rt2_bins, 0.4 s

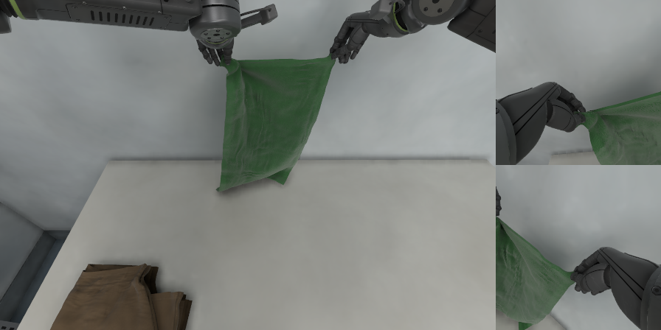R 628 -196 1287, 15 29 -95, 96 18 21, 0, tips 19 45 101, 18 53 108, 4 33 99, -11 38 102, -23 40 92. L 624 43 1286, 34 -13 -93, -89 -35 -28, 0, tips 12 -37 103, 18 -50 106, 4 -49 107, -10 -41 102, -23 -43 92. Base. Head 0 49. Camera 134 -1 1501, 66 0 -75, 0 -100 0

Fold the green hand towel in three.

0 87 114 112 127 134 129 255 128 128 128 128 128 128 128 128 128 128 128 128 128 128 128 87 114 112 126 134 126 255 128 128 128 128 128 128 128 128 128 128 128 128 128 128 128 128 128 128 128 128
